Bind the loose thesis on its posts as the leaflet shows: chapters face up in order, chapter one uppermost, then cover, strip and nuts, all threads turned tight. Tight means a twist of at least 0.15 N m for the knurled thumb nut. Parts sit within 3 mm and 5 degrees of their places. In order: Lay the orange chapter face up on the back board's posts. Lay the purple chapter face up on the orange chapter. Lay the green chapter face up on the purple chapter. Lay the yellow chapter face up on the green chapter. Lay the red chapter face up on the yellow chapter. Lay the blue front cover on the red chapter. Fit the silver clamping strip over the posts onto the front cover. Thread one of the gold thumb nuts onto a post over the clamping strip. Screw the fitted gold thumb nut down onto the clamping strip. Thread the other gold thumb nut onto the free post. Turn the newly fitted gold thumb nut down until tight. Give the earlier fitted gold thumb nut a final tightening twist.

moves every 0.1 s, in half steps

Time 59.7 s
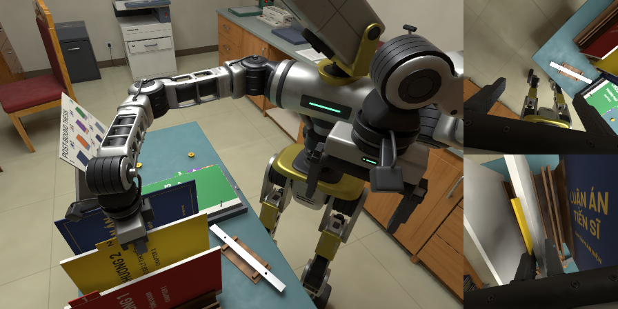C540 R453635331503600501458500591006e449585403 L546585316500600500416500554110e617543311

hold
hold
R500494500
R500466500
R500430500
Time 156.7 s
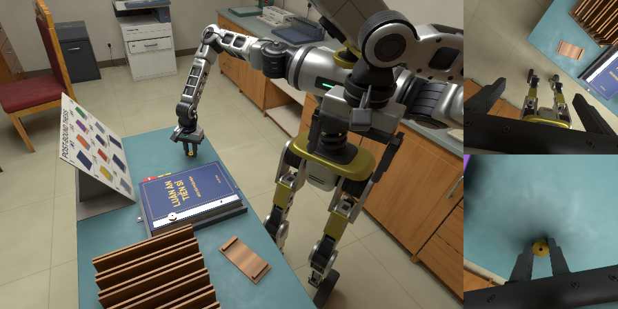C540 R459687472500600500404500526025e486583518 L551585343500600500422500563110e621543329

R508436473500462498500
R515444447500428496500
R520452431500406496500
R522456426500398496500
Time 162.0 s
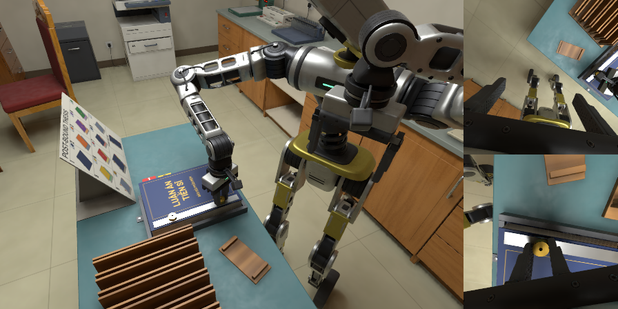C540 R493672396500600500426500433025e464600460 L552585343500600500422500563110e621543329

R498502500502622502500
R498502500500620500500
R498502500500620500500
R500502500500620500500
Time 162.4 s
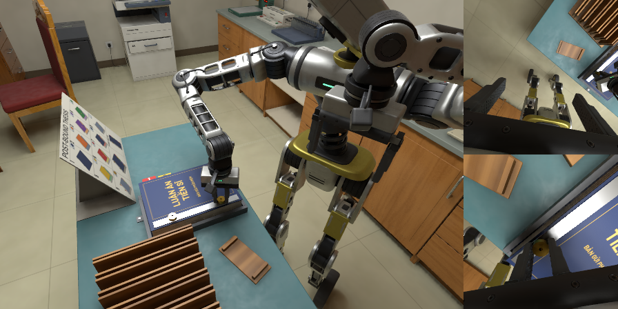C540 R493672396500600500401500516025e464603461 L552585343500600500422500563110e621543329

R500502500500620500500e504510502
R500502500500620500500
R500502500500620500500
R500502500500620500500
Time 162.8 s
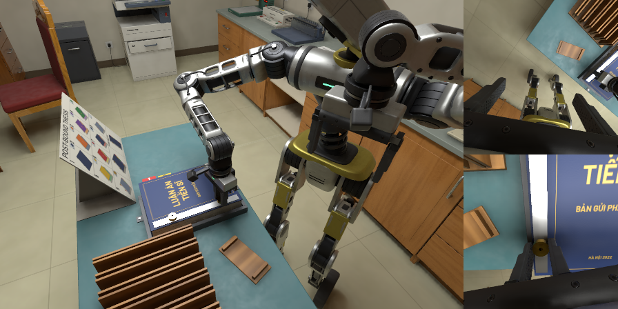C540 R493672396500600500451500587025e465606462 L552585343500600500422500563110e621543329

R500502500502620500500
R500502500502620500500e504512502
R500502500500622500500
R500502500500622500500
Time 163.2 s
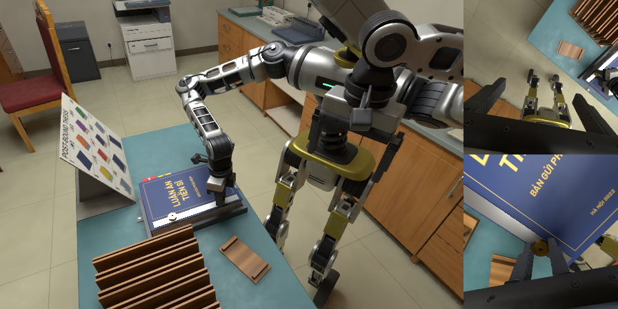C540 R493672396500600500538500593025e467609463 L552585343500600500422500563110e621543329

R500502500500612500500
R500502500500570500500
hold
R500502500500504500500
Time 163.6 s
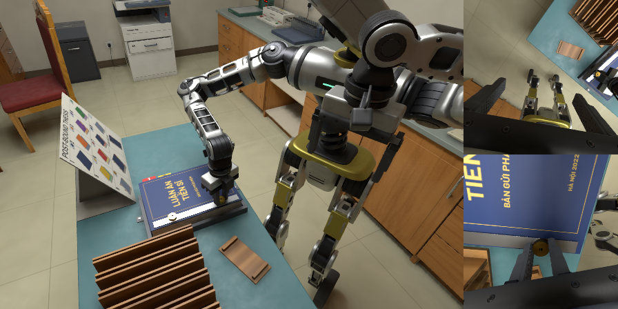C540 R493672396500600500572500569025e468611464 L552585343500600500422500563110e621543329

hold
hold
R500502500500500500510
hold
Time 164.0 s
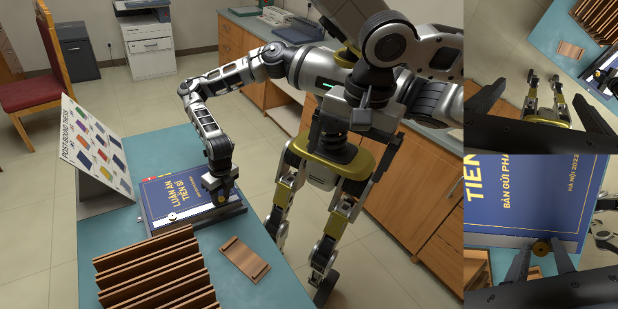C540 R493673396500600500573500568035e468611464 L551585343500600500422500563110e621543329

R500500500500490500500
R500500500500450500500
R500500500500408500500
R500500500500388500500e493482491
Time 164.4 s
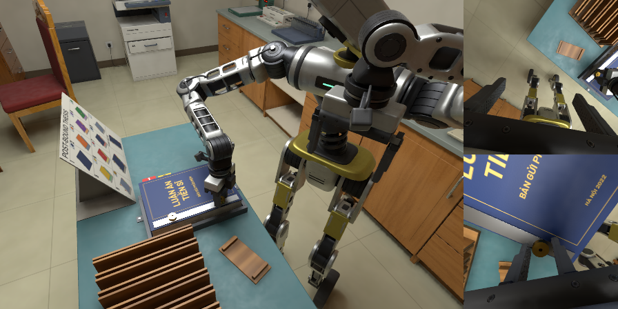C540 R493673396500600500535500594035e467610463 L551585343500600500422500563110e621543329

R500500500500384500500
R500498500500382500500
R500500500500382500500
R500500498500384500500e495484494
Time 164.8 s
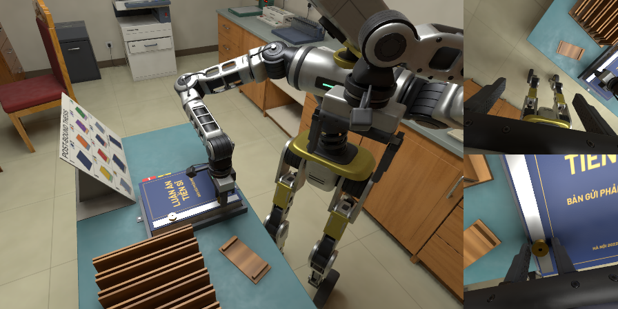C540 R493673396500600500450500587035e466607462 L551585343500600500422500563110e621543329

R500500498500384500500
R500500500500382500500
R500500500500382498500
R500500500500384500500e494482496
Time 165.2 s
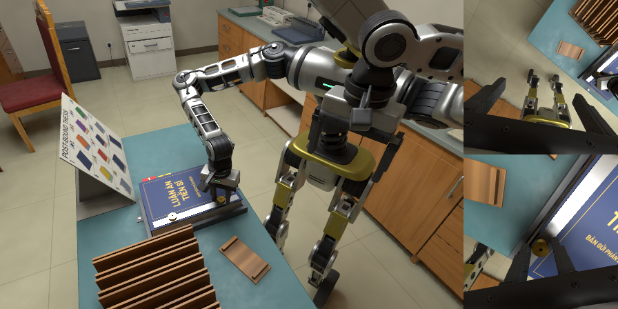C540 R493673396500600500402500518035e465604461 L551585343500600500422500563110e621543329

R500500500500384500500
R500500500500382500500
R500500500500382498500
R500500500500384498500
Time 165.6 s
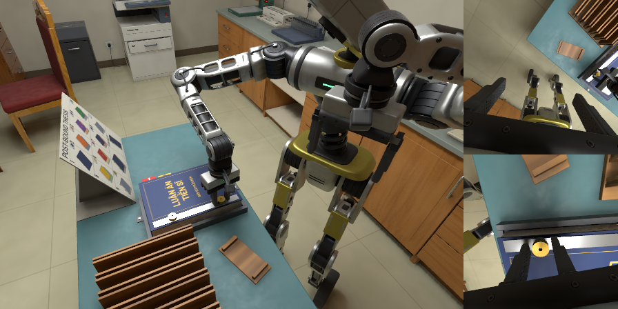C540 R493673396500600500423500436035e464601460 L551585343500600500422500563110e621543329

R500500500500384500500e497484494
R500500500500384500500
R500500500500382500500
R500500500500382500500
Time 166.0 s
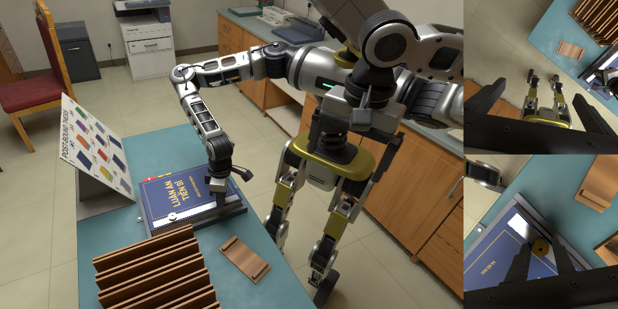C540 R493673396500600500500500400035e463598459 L551585343500600500422500563110e621543329

R500498500500384500500
R500500500500384498500e497482494
R500500500500382498500
R500500500500382500500
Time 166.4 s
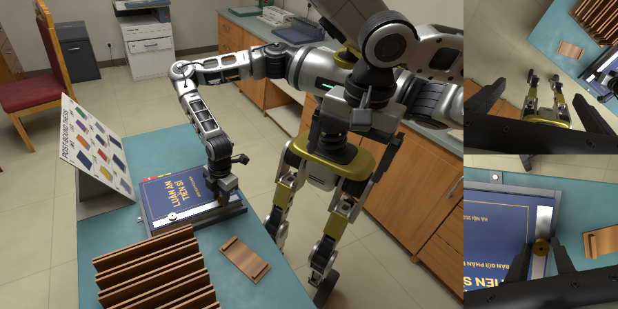C540 R493673396500600500576500436035e463595457 L551585343500600500422500563110e621543329

R502500500500392500500
R500500500500432500500
R498500500500474500500
hold
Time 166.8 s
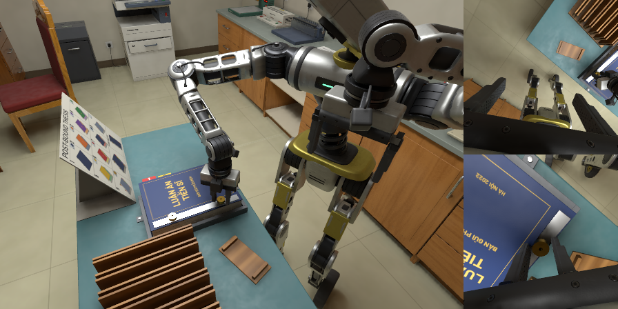C540 R493673396500600500596500472035e463594457 L551585343500600500422500563110e621543329

hold
R500500500500502500465
hold
hold
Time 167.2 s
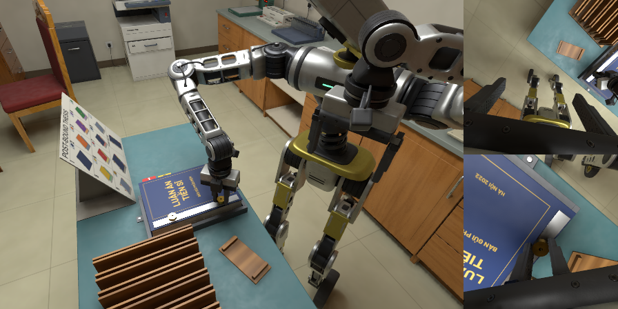C540 R493673396500600500596500472025e463594457 L552585343500600500422500563110e621543329

hold
R500500500500508500500
R500500500500548500500
R500500500500592500500
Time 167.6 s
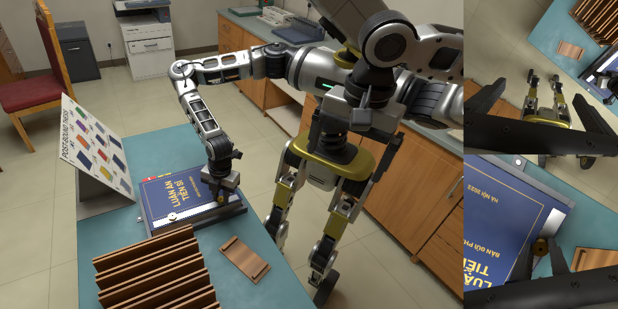C540 R493673396500600500586499449025e463594457 L551585343500600500422500563110e621543329

R500500500500614500500e502508502
R500500500500618500500
R500500500502618500500
R500500500502618500500
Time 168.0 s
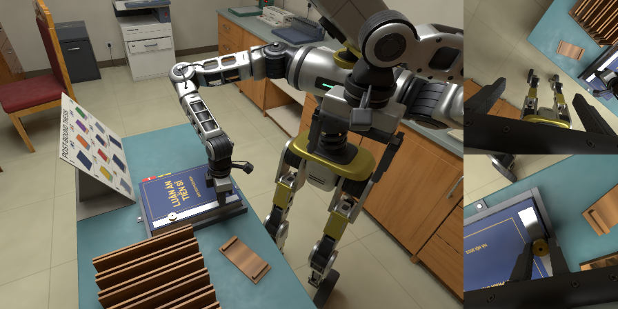C540 R493673396500600500516500401025e463597458 L551585343500600500422500563110e621543329

R500500500500618500500
R500500500500618502500
R500500500500618500500e502508504
R500500500500616500500
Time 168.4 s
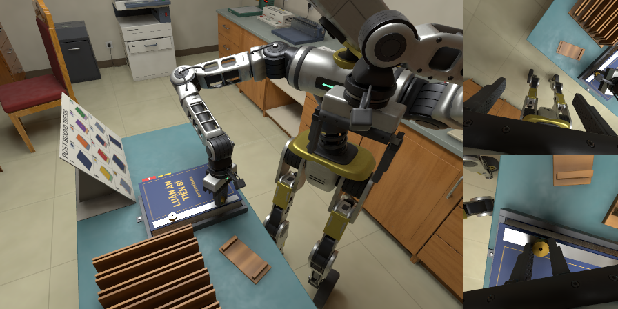C540 R493673396500600500435500424025e464599459 L551585343500600500422500563110e621543329

R500500500500618500500
R500500500500618500500
R500498500500618500500
R500498500500618500500
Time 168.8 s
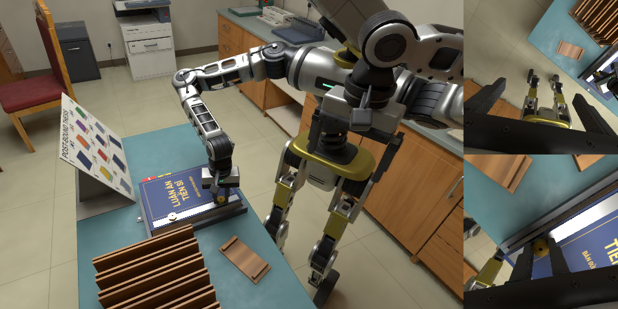C540 R493673396500600500400500502025e464603461 L551585343500600500422500563110e621543329

R500498500502618500500e502508500
R500498500502618500500
R500498500500618500500
R500498500500618502500
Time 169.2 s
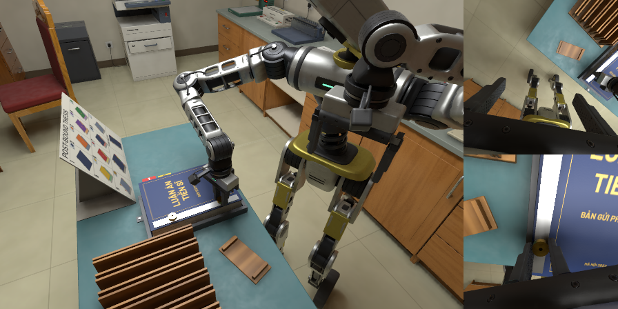C540 R493673396500600500438500578025e465605461 L551585343500600500422500563110e621543329

R500498500500618502500
R498498500500618500500
R498498500500616500500e504508502
R498498500500616500500
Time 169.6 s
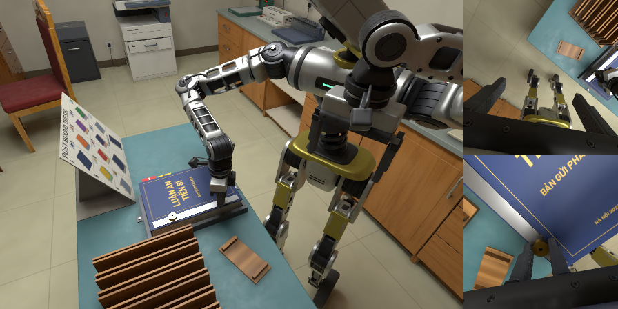C540 R493673396500600500520500598025e466609462 L551585343500600500422500563110e621543329

R500498500500618500500
R500498500502610500500
R500498500502570500500
R500498500500526500500
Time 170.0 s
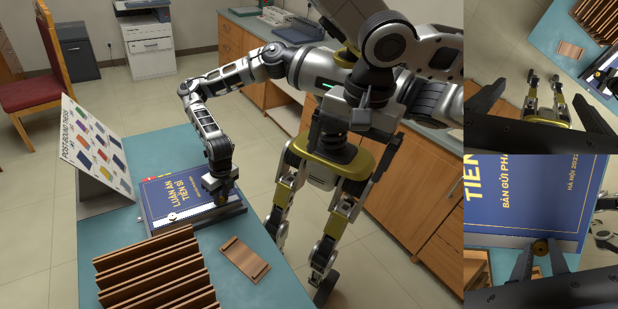C540 R493673396500600500574500567025e468612463 L551585343500600500422500563110e621543329

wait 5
R500496500
hold
hold
R500496500500500500510
hold
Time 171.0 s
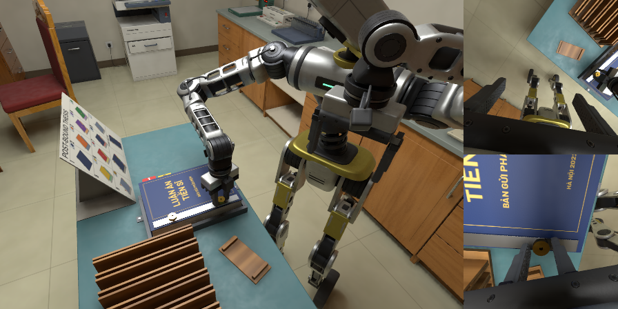C540 R493672396500600500575500567035e468612463 L551585343500600500422500563110e621543329

hold
hold
R500502502500474500500
R500502502500428500500
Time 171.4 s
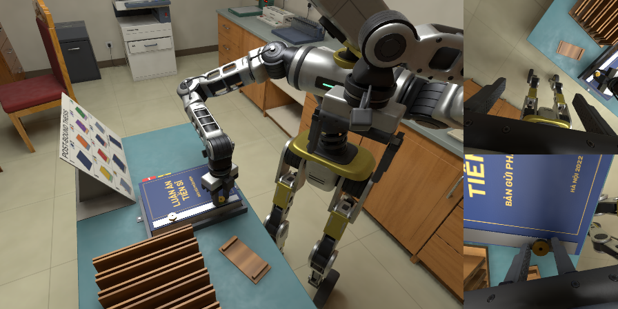C540 R493673396500600500564500577035e467611463 L551585343500600500422500563110e621543329

R500500500500394500500e493480493
R500498500500384500500
R500500500500384500500
R500500500500384500500
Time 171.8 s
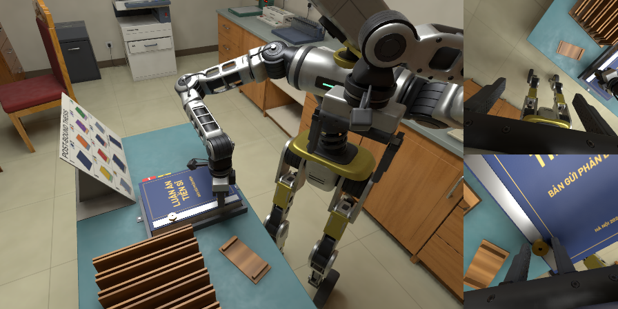C540 R493672396500600500484500599035e466608462 L551585343500600500422500563110e621543329

R500500498500382500500
R500500500500382500500
R500500500500384500500e495482494
R500500500500384500500
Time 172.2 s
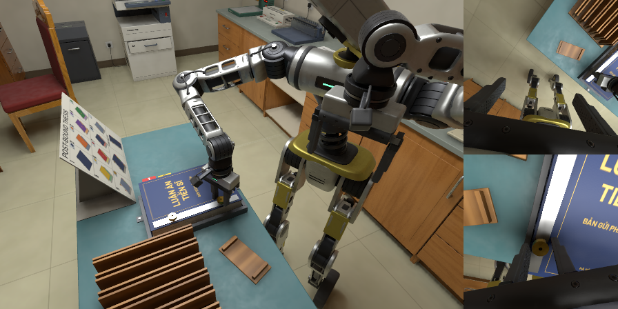C540 R493672396500600500414500551035e465605461 L551585343500600500422500563110e621543329

R500500500500382498500
R500500500500382498500
R500500500500384500500
R500500500500384500500
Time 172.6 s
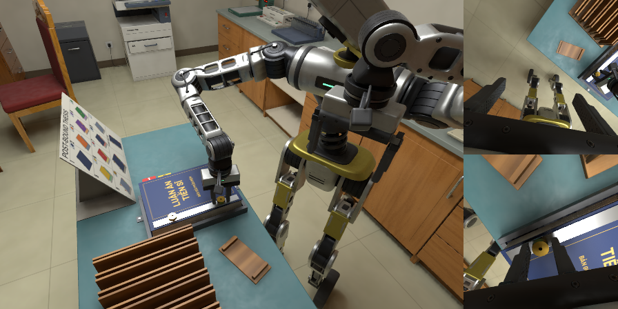C540 R493673396500600500406500467035e464602460 L551585343500600500422500563110e621543329

R500500500500382500500e495480494
R500498500500382500500
R500498500500384500500
R500500500500384498500
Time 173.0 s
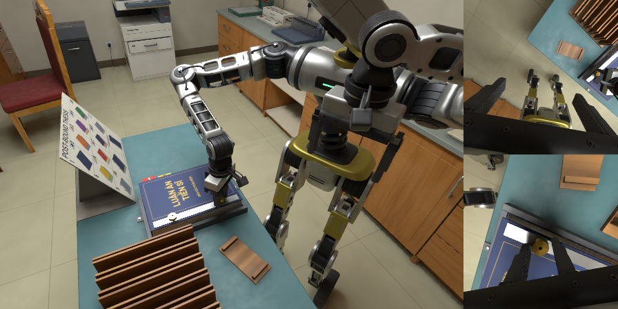C540 R493672396500600500464500407035e463598459 L552585343500600500422500563110e621543329

R500502500500382498500
R500500500500382500500
R500500500500384500500
R500500500500384500500e497480492
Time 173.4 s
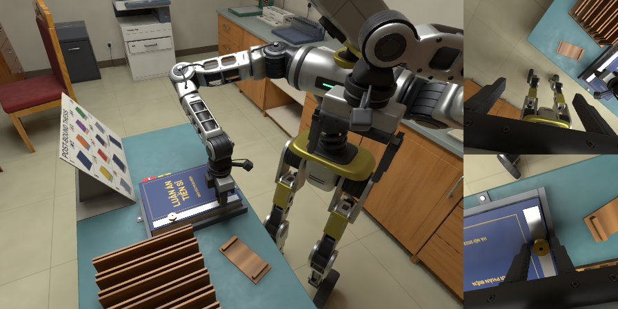C540 R493673396500600500549500413035e463597458 L551585343500600500422500563110e621543329

R500500500500382500500
R500498500500382500500
R500500500500410500500
R500500500500456500500
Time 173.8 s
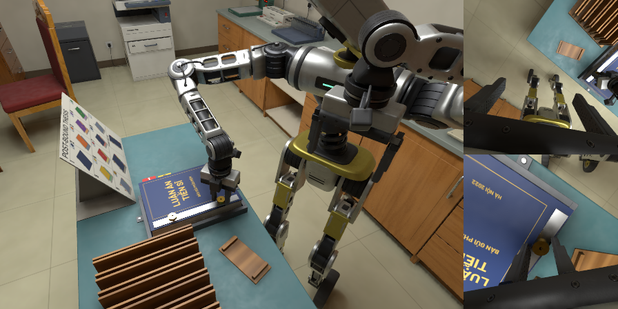C540 R493672396500600500595500467035e463593457 L551585343500600500422500563110e621543329

hold
hold
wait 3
R500502500
hold
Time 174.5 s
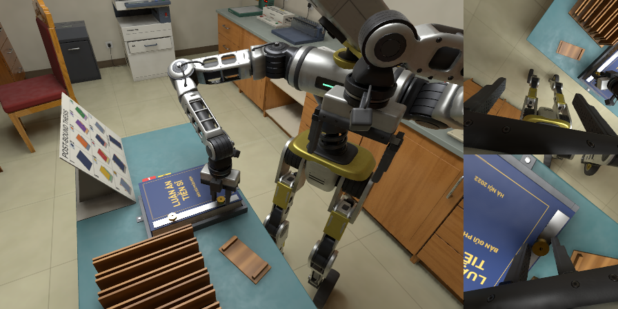C540 R493673396500600500595500469035e463593457 L551585343500600500422500563110e621543329

hold
hold
R500500500500500500465
hold
hold
